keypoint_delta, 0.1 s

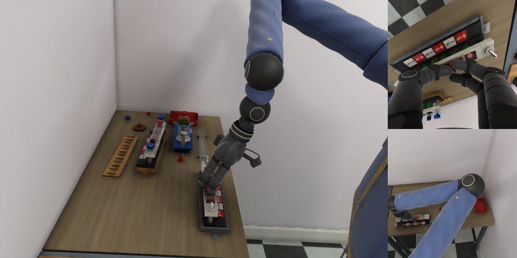R 85 540 722, -35 94 -1, -44 -18 -88, 0, tips 0 -12 159, 15 8 161, -15 4 159. Base. Camera 611, 3 45 89, 100 -8 0

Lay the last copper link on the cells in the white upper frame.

R498501500504501501504501501t500502499i500495498m500500501 B500500500
